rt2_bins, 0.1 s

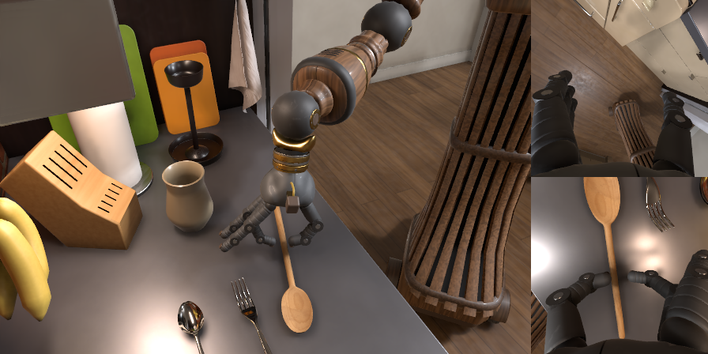R 736 -420 32, 34 3 -94, 44 -89 13, 21, tips 0 -20 129, 23 101 131, 0 19 131, -23 101 131. L 692 246 204, 18 -24 -95, -17 -96 21, 126, tips 0 76 145, 23 -74 147, 0 -74 147, -23 -74 147. Camera 1200 -250 586, -72 -30 -63, -37 93 -2

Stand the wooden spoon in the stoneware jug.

0 128 128 128 128 128 128 212 128 128 128 128 128 128 128 128 128 128 128 128 128 128 128 128 128 128 0 128 128 128 128 128 128 128 128 128 128 128 128
